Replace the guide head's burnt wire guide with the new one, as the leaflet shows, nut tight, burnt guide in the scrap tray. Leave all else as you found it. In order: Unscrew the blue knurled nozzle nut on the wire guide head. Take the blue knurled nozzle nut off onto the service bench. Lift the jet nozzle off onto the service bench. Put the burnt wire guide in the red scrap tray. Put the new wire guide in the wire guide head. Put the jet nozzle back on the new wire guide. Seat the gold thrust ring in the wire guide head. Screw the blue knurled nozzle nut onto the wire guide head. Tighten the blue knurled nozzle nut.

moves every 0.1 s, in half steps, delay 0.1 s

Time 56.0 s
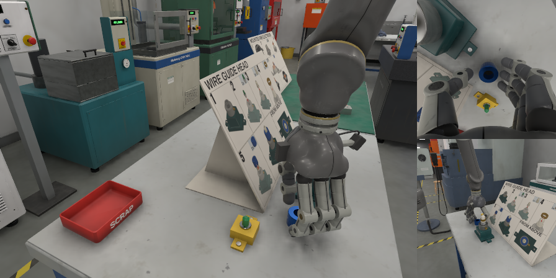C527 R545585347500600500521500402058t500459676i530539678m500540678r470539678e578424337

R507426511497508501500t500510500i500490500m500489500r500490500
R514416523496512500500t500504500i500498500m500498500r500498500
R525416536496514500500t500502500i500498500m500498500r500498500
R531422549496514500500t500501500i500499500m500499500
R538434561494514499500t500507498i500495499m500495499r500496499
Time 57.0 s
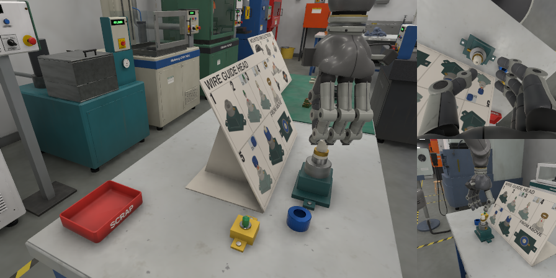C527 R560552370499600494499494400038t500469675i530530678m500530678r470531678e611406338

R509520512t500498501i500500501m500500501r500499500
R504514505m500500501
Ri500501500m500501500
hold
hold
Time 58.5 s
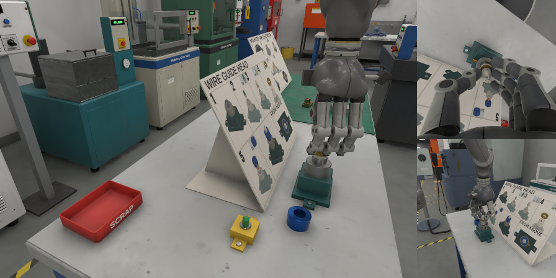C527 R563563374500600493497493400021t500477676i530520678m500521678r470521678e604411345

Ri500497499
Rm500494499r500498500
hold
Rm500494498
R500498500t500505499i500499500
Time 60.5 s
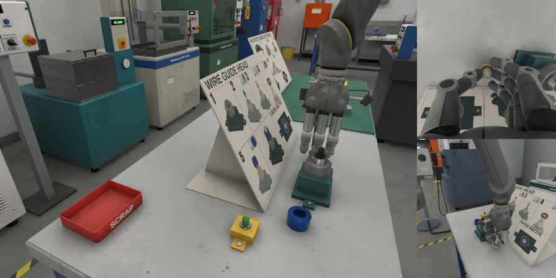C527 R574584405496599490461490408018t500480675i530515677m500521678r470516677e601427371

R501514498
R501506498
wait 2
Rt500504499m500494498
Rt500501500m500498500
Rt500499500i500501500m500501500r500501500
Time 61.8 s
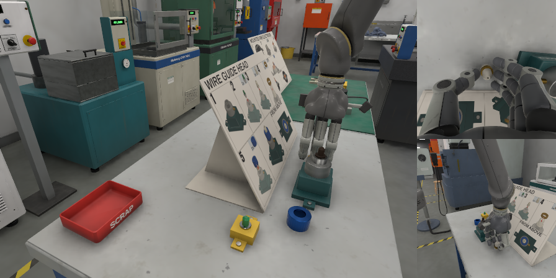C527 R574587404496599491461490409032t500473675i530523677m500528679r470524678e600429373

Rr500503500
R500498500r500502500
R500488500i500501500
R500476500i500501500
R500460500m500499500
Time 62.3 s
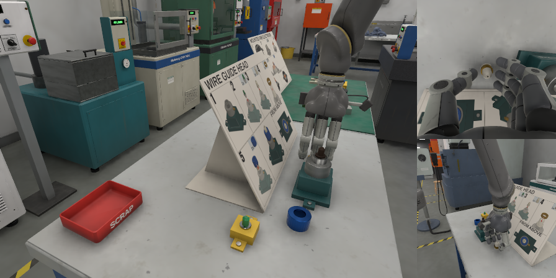C527 R574585405496600491461490409038t500469675i530528678m500530678r470529678e600429373

R499448497t500503500i500496500m500496500r500496500
R495434485501500498500t500504500r500495500
R492424471m500496500r500496500
R483424455501498498500t500500501i500500501m500500501r500499500
R478432440t500503500i500498500m500498500r500499500
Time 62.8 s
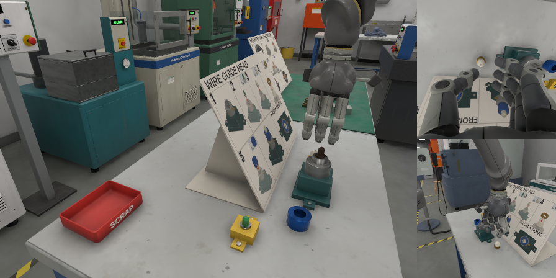C527 R572568400496600492461491408030t500472675i530525678m500525678r470524678e605418361

R472444427t500501500i500499500m500499500
R472458420501500498500t500504499i500497499m500497499r500498500
R472476420501498498500t500501500i500500499m500499500r500500501
R474492428i500501500r500501500
R479508450i500501500r500501500
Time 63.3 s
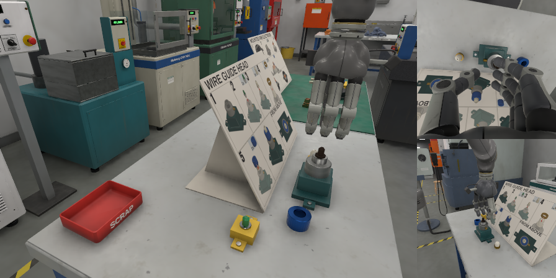C527 R565556380497600494462493408027t500474675i530523677m500524678r470524678e609408343

R487518471500500500500
R497520486
R499512497
R500506500
hold
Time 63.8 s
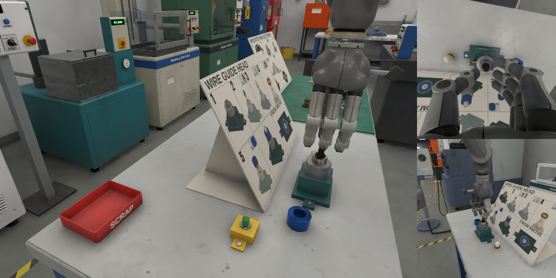C527 R563560374497600494462493408027t500474676i530524678m500524678r470524678e606409341

hold
hold
R500508500
R500518500
R500522500
R500522500t500504500i500497500m500496500r500496500
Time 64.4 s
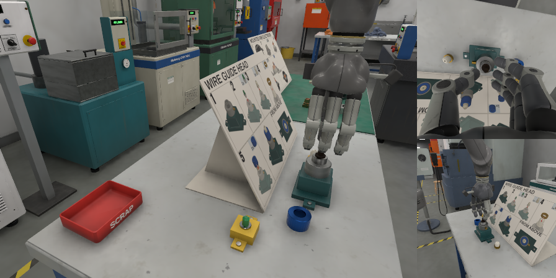C527 R563562374497600494462493408027t500474676i530524678m500524678r470524678e605410343

R501518498i500496500m500495500r500495500
R500512500t500504500m500495500r500495500
R500506500t500504500i500496500m500495500r500495500
Rt500504500i500496500m500495500r500495500
Rt500504500i500496500m500495500r500495500
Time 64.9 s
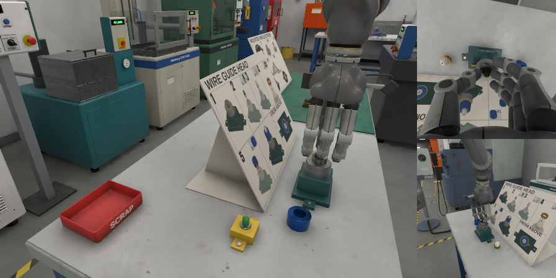C527 R563566374497600494462493408018t500478676i530520678m500519678r470519678e602412345

Rt500504500i500496500m500495500r500495500
Rt500504500i500496500m500498500r500495500
Rt500499500i500496500m500500499r500495500
R500502500t500499500i500496500m500500499r500495500
Ri500496501r500495500
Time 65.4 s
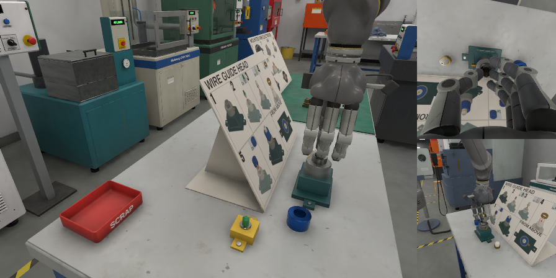C527 R563566374497600494462493408011t500481676i530514678m500516679r470511678e602412345

R500500500i500496501
Ri500495500
Rt500503499i500499499m500499500r500499499
Rt500506498i500499499m500497499r500498499
Rt500508497i500499498m500496498r500497498
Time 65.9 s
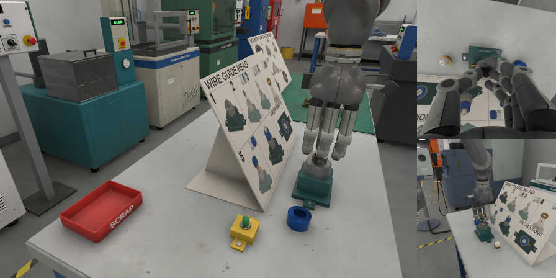C527 R563566374497600494462493408012t500481676i530508678m500516678r470507678e602412345

hold
R500498500i500499499m500494498r500498499
R500486500
R498474496r500499500
R489474479500502500500
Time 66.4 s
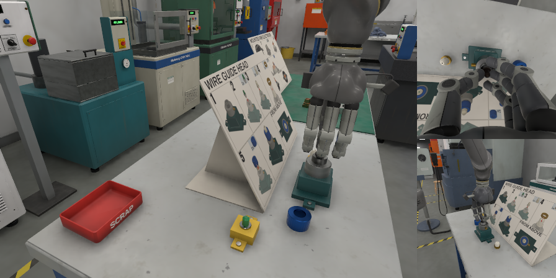C527 R563565374497600494462493408009t500484675i530507676m500516678r470504676e603411345

R477480458500506500500t500504499
R458490437502508501500
R445496425502510504500e480496455
R437498419502510504500
R430498422501510503500
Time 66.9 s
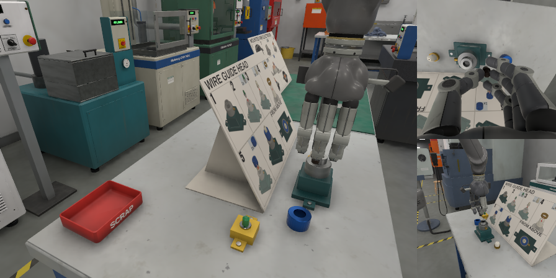C527 R554561361495600495457493410009t500484675i530507676m500516678r470503676e602408335

R426502429500510504500
R420504435500510504500
R414502441501510505500
R411504446501510505500
R408504456500512504500
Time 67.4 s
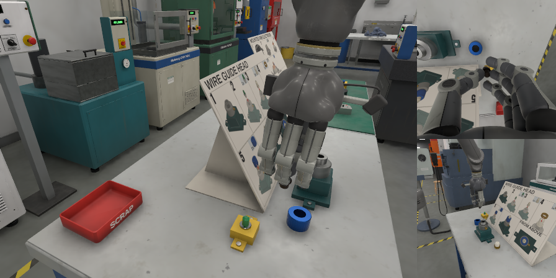C527 R533561342492600497448493415009t500484675i530507676m500516678r470503676e592411325

R405506464500512504500
R402506473501510505500
R399508481501510505500
R397508492501510505500
R397510501501510505500
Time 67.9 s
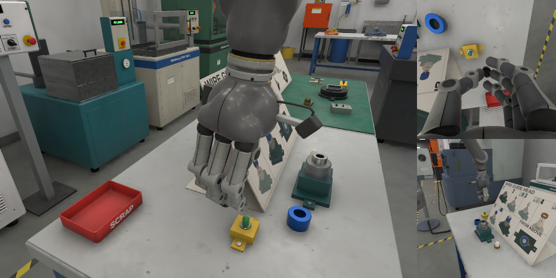C527 R506563333489599499440492421009t500484675i530507676m500516678r470503676e578421319

R397510508501510505500
R399510516500510507500
R401512524500510507500
R405514533501512505500e450566502
R405516541501512505500e451570508
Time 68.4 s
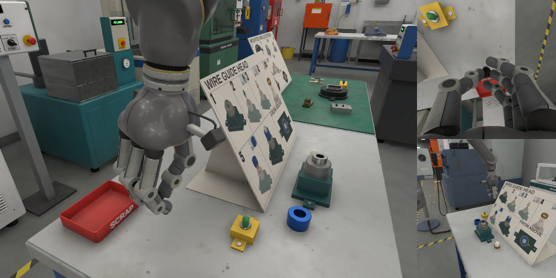C527 R477566335485599501432491427009t500484675i530507676m500516678r470503676e563436318

R408516544500510507500e455574517
R415518551500510507500
R428522550500508507500
R446522540500506504500
R466522529500506504500
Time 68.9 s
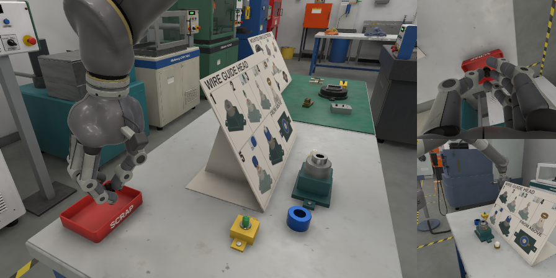C527 R453571347482598503426488434009t500484675i530507676m500516678r470503676e551457322

R482516517
R493512508
R499506502
hold
Rm500492497
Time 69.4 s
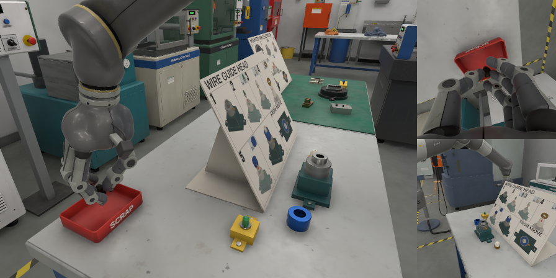C527 R448576351480598504424487436009t500484675i530507676m500516678r470503676e548465325

hold
R500502500
R501514503
R501528503
R501536503
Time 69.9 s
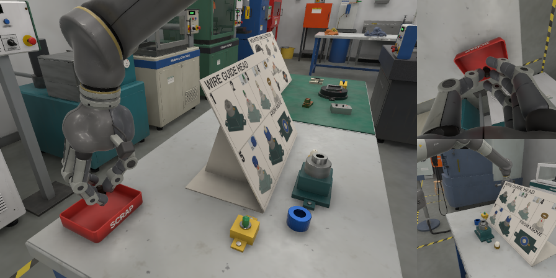C527 R448577352480598504424487436009t500484675i530507676m500516678r470503676e548466325

R500536500
R500528500
R499514502
R502506501
hold
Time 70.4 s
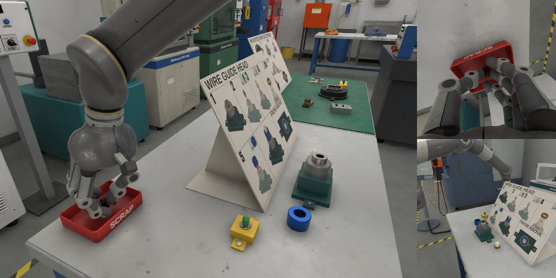C527 R448585352480598504424487436009t500484675i530507676m500516678r470503676e546471326

hold
hold
Rt500503499m500494498
Rt500501500m500498500
Rt500499500i500501500m500501500r500501500
Rt500498500i500503500m500502500r500503500
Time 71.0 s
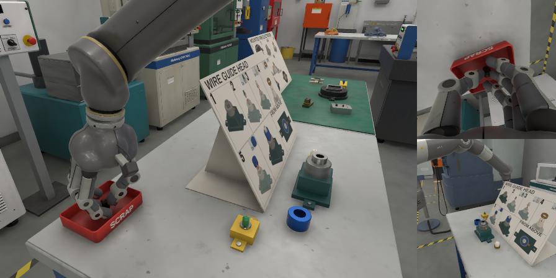C527 R448585352480598504424487436010t500484675i530507676m500516678r470503676e546471326

Rt500496500i500504500m500503500r500504500
Rt500495500i500505500m500504500r500505500
Rt500492500i500513501m500508500r500517501
Rt500494500m500504499r500516501
Ri500510501r500513501
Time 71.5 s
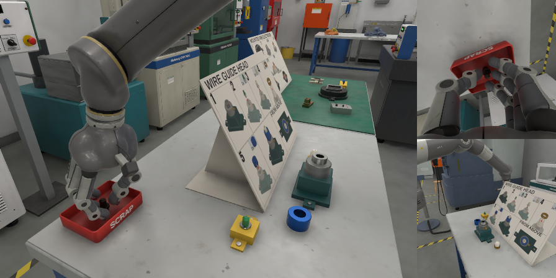C527 R448585352480598504424487436020t500478675i530514676m500522678r470510676e546471326

Ri500505501r500506501
R500498500m500501501
R500486500
R501470498
R507460492r500501500
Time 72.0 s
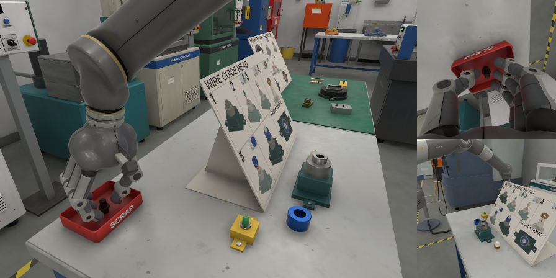C527 R448584352480598504424487436027t500474676i530524678m500524678r470523678e547470326

R519458481499502497500
R543466460
R566478444498500496500
R585484441497500493500
R589488449496500491500
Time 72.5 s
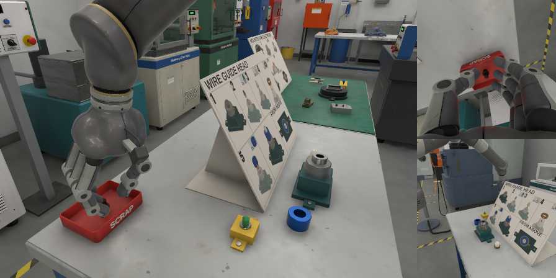C527 R457575344481598503424487437027t500474676i530524678m500525679r470524678e552455321

R595490459496500491500
R601492468495500492500
R606494480495500492500
R607498490496500491500
R607502502496500491500
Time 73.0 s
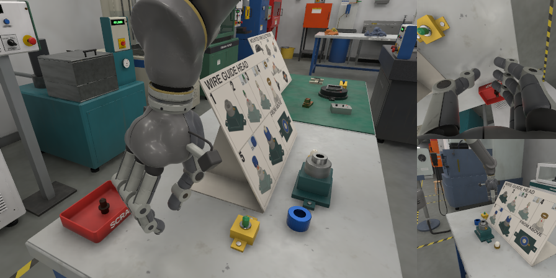C527 R484572333486599499423489437027t500474676i530524678m500525679r470524678e563436317

R605504512495502492500
R599506522497502493500e532468517
R590512529498500492500e524478519
R567518524497500493500e512490523
R541520520498500496500
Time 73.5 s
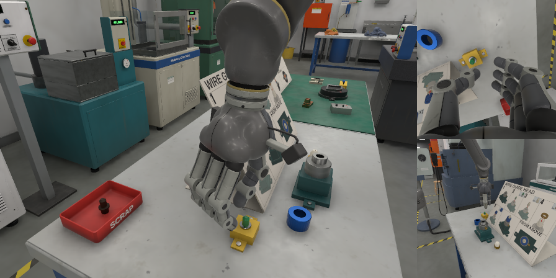C527 R512574337492600497422492438027t500474676i530524678m500525679r470524678e573425321

R521518512
R507514504499500497500
hold
R500502500
hold
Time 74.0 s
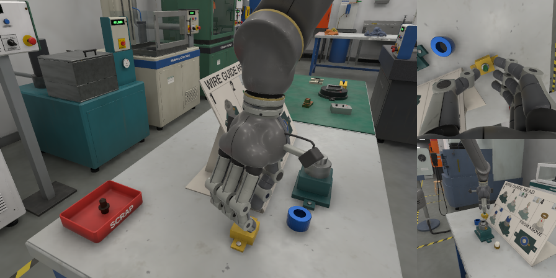C527 R518578340494600495422493438027t500474676i530524678m500525679r470524678e573426325

hold
R500510500
R502518501
R501522503
R500522500t500503500i500496500m500495499r500496500
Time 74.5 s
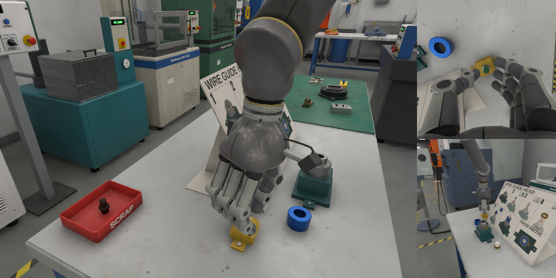C527 R519580340495600496422493438027t500474676i530524678m500525679r470524678e572427325

R500518500t500504500m500494499
R500512500i500495500r500495500
R500506500t500504500i500495500m500495500r500495500
Rt500504500i500496500m500496500r500495500
R500502500t500504500i500495500m500496500r500495500
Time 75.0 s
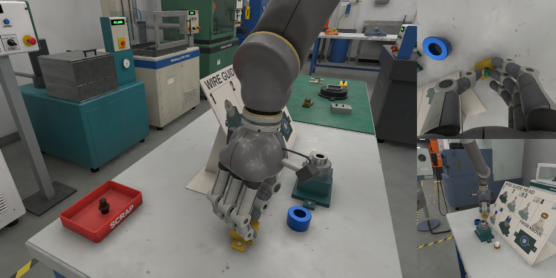C527 R518584340495600495422493438016t500479675i530518678m500518678r470518678e569430326

Rt500504500i500495500m500495500r500495500
Rt500504500i500495500m500499500r500495500
Rt500501500i500495500m500501500r500495500
Rt500499500i500495500r500495500
Ri500495500r500495500
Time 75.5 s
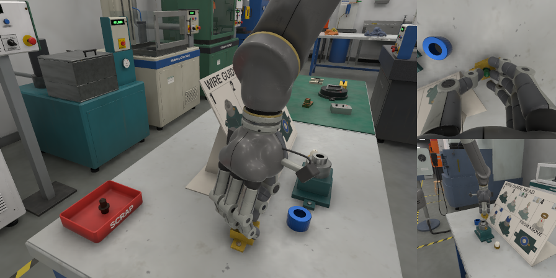C527 R518584340495600496422493438012t500482676i530511678m500517678r470511678e569430326

Rt500502499i500500499m500497499r500500499
Rt500505499i500500499m500496499r500500499
Rt500508498i500499499m500495499r500499499
Rt500507498
Rm500494498
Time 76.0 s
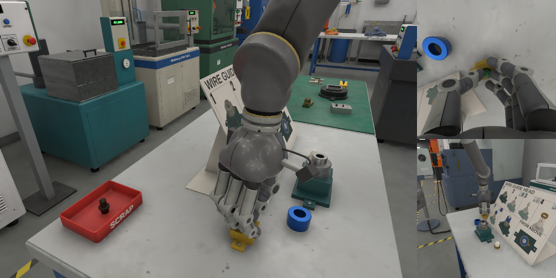C527 R518584340495600496422493438009t500484675i530508677m500517678r470508677e569430326

Rm500493498
R500498500r500499500
R500488500i500499500
R501474498
R509458501
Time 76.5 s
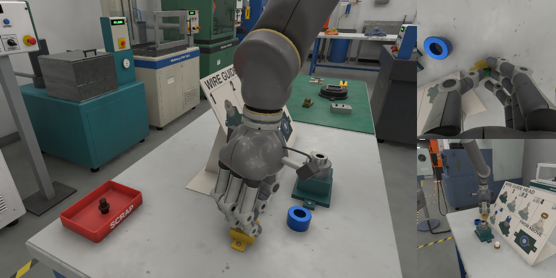C527 R518582340495600495422493438009t500485675i530507677m500517679r470507677e570429326

R522448506
R546446514
R568448523
R581454533
R583462541
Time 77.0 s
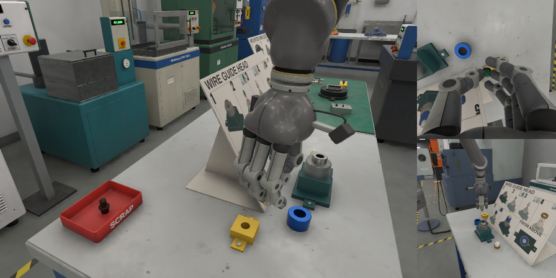C527 R530569344494600496422492438009t500485675i530506677m500517679r470506677e582418326

R582470550498502499500
R580474558m500492498
R575478565500500500500
R571482569500500500500
R562488568
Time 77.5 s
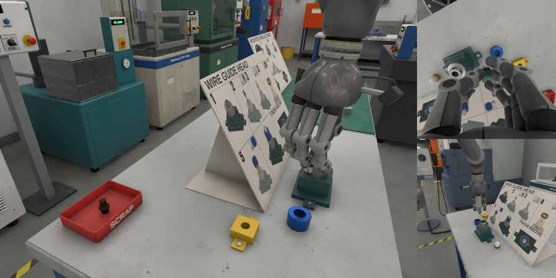C527 R552561359493600495422491438009t500485675i530506677m500517679r470506677e600409332

R551494566
R537500555
R523504540500502500500
R511508521m500491497
R503510507
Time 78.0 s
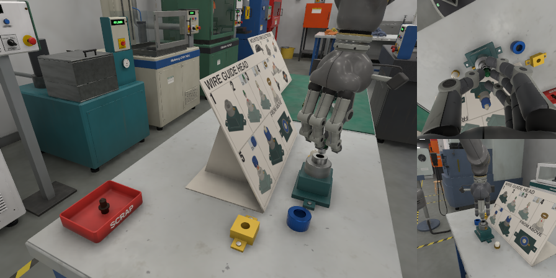C527 R563560374493600494421491439009t500485675i530506677m500517679r470506677e606408339

hold
hold
hold
hold
R501502503493500503500
R501504505489500507500
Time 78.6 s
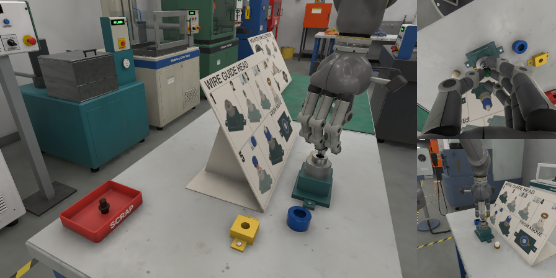C527 R563561374493600495421491439009t500485675i530506677m500517679r470506677e605409340

R501506505493500508500
R499506502
R498504499
R498504499
R502506501
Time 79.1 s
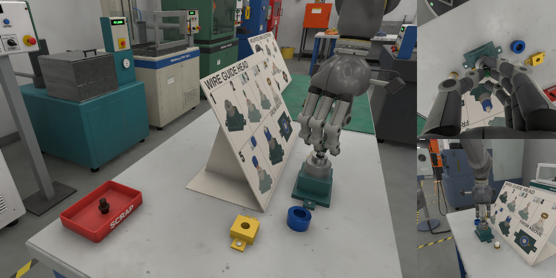C527 R563563374489599490422485439009t500485675i530506677m500517679r470506677e606410345

hold
R500504500
R500506500
R500508500
R500508500
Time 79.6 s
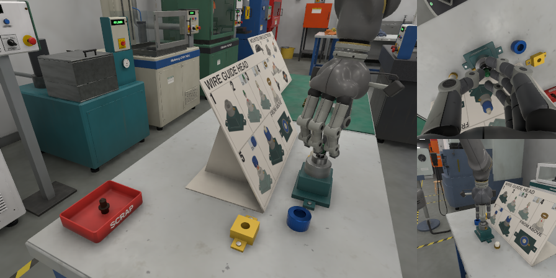C527 R563564374489599490422485439009t500485675i530506677m500517679r470506677e605410346

R500508500
R500508500
hold
hold
R500502500t500503499m500493497
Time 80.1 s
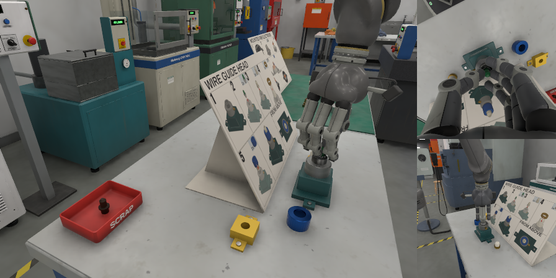C527 R563566374489599490422485439008t500485675i530506677m500517679r470506677e604411347

Rt500501500m500498499
Rt500499500i500501500m500501500r500501500
Rt500498500i500503500m500502500r500503500
Rt500496500i500504500m500503500r500504500
Rt500495500i500505500m500504500r500505500
Rt500489501i500514501m500507500r500514501
Rt500492500i500513501m500505499r500513501
Rt500495500i500511501m500502499r500510501
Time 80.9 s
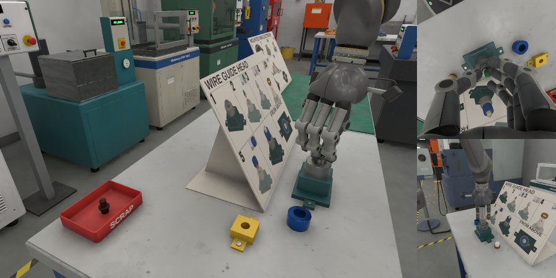C527 R563566374489599490422485439023t500477675i530516677m500523679r470516677e604411347

hold
R500498500r500502500
R500486500
R501472503500498500500r500501500
R506460513500492500500
